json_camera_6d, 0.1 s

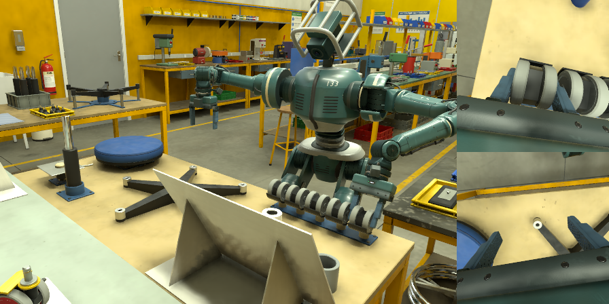R -104 -118 1517, -1 95 30, 81 18 -55, 110. L 377 191 1011, -34 94 -7, -73 -21 65, 53. Base. Camera 556, 1 -95 -30
{"right": {"position": [-0.104, -0.118, 1.517], "rotation": [0.580, -0.240, 0.778, 0.814, 0.182, -0.551], "gripper": 0.110}, "left": {"position": [0.377, 0.191, 1.011], "rotation": [-0.596, -0.272, -0.756, -0.729, -0.213, 0.651], "gripper": 0.053}, "base": [0.000, 0.000, 0.000]}

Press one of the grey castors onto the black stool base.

{"right": {"position": [-0.104, -0.118, 1.517], "rotation": [0.580, -0.240, 0.778, 0.814, 0.182, -0.551], "gripper": 0.110}, "left": {"position": [0.377, 0.179, 1.007], "rotation": [-0.595, -0.272, -0.756, -0.729, -0.213, 0.651], "gripper": 0.043}, "base": [0.000, 0.000, 0.000]}
